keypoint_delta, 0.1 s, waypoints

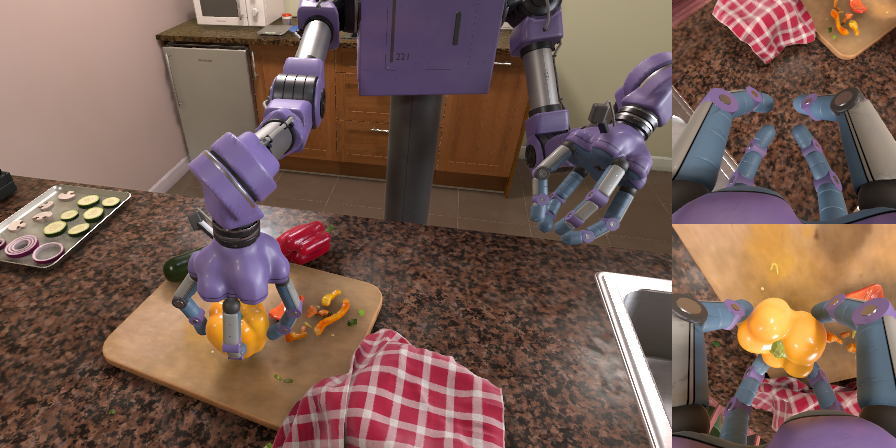R -154 526 448, -10 100 -1, 100 10 -2, 85, tips 0 -61 178, 56 0 178, 0 44 178, -34 0 178. L 346 426 571, -61 68 -42, -79 -48 37, 39, tips 0 29 179, 30 0 179, 0 -30 179, -30 0 179. Camera 618, -1 59 81, 100 2 0

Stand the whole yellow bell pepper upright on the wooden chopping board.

R500517500515501498486498498t500510498i485500496m500486495r512500495 L500500500496498503504502499t500500500i500500500m500500500r500500500
